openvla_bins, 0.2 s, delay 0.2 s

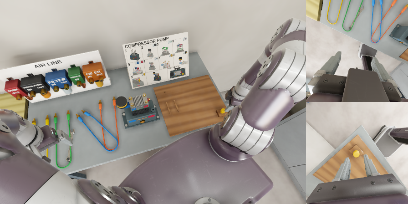R 405 22 900, -1 48 88, -23 85 -47, 41. L -339 163 575, 0 48 88, 85 -46 25, 94. Base. Camera 906, 0 -48 -88

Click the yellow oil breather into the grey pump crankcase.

128 132 138 128 128 128 112 128 128 128 128 128 128 255 128 128 128
